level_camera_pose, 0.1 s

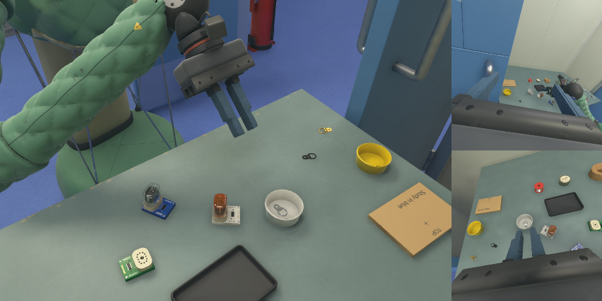R 33 404 470, 47 67 -58, -78 0 -63, 16. L 179 179 832, 17 10 -98, -98 -12 -18, 110. Camera 541, 1 70 72, 100 -2 0
R508601368547567442422500437016 L545545458517510402402488482110

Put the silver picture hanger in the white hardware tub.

done
